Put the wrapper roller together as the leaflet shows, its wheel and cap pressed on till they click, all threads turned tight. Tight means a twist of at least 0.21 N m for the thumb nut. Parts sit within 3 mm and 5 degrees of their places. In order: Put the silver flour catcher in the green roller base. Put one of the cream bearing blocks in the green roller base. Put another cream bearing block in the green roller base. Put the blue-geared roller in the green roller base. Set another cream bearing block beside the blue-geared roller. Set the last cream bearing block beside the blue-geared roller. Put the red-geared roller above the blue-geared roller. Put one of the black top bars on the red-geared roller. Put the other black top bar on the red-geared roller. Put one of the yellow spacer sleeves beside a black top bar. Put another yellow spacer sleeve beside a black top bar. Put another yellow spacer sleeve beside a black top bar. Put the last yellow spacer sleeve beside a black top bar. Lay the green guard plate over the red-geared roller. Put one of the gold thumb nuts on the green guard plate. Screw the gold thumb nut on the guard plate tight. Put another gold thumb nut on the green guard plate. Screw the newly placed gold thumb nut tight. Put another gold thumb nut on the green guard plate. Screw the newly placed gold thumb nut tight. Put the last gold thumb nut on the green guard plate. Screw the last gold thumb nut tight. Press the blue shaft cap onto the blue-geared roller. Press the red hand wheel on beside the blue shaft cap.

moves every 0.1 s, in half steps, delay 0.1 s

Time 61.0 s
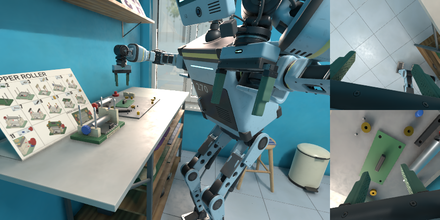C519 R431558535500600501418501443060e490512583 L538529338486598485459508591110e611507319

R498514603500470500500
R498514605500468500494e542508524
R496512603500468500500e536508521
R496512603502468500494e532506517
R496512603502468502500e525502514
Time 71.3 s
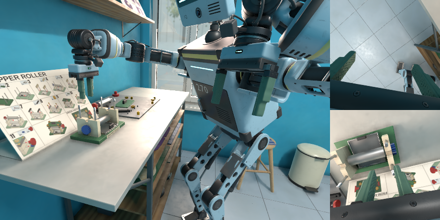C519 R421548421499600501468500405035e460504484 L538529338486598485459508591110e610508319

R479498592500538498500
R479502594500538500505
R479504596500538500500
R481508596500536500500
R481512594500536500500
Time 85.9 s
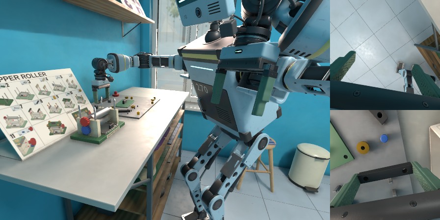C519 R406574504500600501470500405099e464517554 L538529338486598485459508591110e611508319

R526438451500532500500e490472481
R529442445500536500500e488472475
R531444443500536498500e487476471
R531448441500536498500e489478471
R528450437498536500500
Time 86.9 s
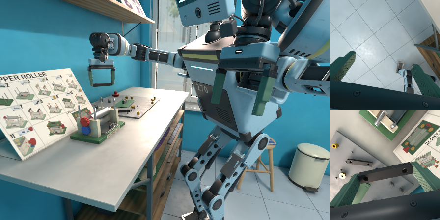C519 R419546473500600501418500443099e458504537 L538529338486598485459508591110e611508319

R511486423500536500500
R508492419498536500500
R504496417498536500500
R502500415500536500500
R502500413500536500500
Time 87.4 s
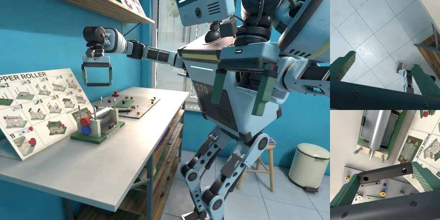C519 R421542451500600501403500474099e455501518 L538529338486598485459508591110e611508319

R504500413500536500500
R502500413500536500500
R502500413500536502500
R502502417500536502500
R503504423500532502500
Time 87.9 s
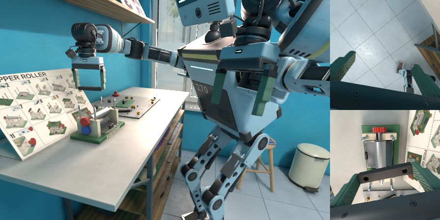C519 R421542427501600501400500509099e458500492 L538529338486598485459508591110e610508319

R501516448498522500500
R500526474498510500500
R497520494500504500500
hold
hold
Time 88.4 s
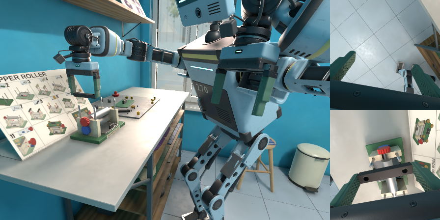C519 R421546415500600501404500526099e463502478 L538529338486598485459508591110e611508319

hold
R500500500
R500502500
R500516500
R500530500
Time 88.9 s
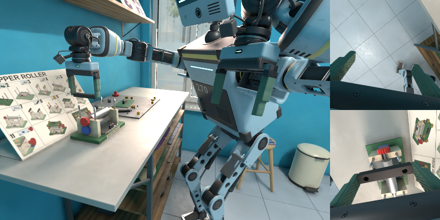C519 R421546415500600501404500526099e463502478 L538529338486598485459508591110e611508319

R498538500
R500536500
R500526500498500502500
R500520500
R500520502500500500500
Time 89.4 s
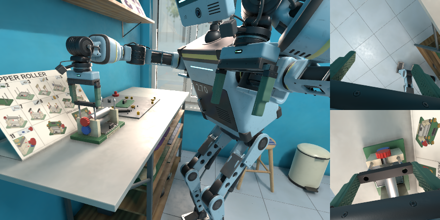C519 R421555415499600501404499526099e462506480 L538529338486598485459508591110e611508319

R500522500
R500522500
R500518500
R500510500
hold
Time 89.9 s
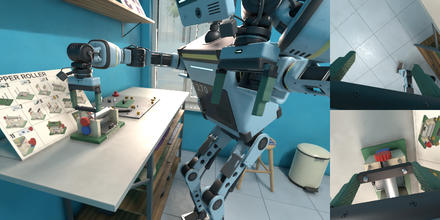C519 R421561415500600501403500526099e461509480 L538529338486598485459508591110e611508319

hold
R500516500
R500532500
R498540500
R500536500
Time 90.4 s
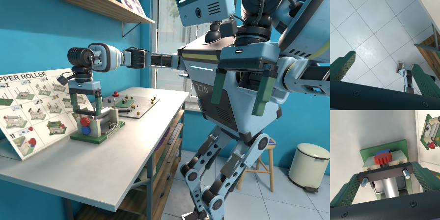C519 R421565415500600501403500526099e461511480 L538529338486598485459508591110e611508319

R500522500
hold
hold
R500500500500500500511
hold
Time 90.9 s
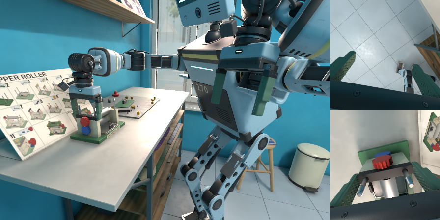C519 R421569415500600501403499526100e461514481 L538529338486598485459508591110e611508319

hold
hold
R500496500
R500474500
R500448500
R502420502
